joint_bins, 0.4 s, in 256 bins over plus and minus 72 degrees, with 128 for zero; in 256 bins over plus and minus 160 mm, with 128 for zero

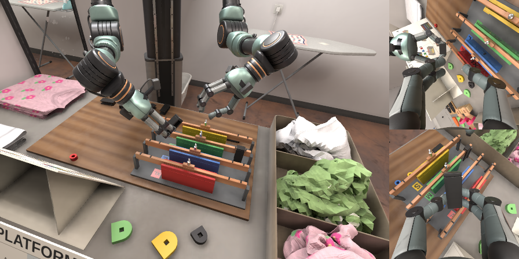R joints 29 -2 70 38 -95 -9, 577 -68 1012, 2 65 -76, 97 18 19, 18, tips 0 -18 144, 12 17 146, -12 17 146. L joints 33 -3 72 43 -100 -79, 583 49 1068, 0 -71 -70, 0 70 -71, 32, tips 0 25 146, 12 -24 147, -12 -24 147. Torso joints 887. Base. Camera 1036 -118 1397, -73 21 -64, 23 97 6

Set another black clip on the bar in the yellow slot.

132 121 120 129 131 152 6 128 128 128 128 128 128 128 128 128 128 128 128 128 128 128 66 128 128 128 128 128 128 128 128 128 128 128 128 128
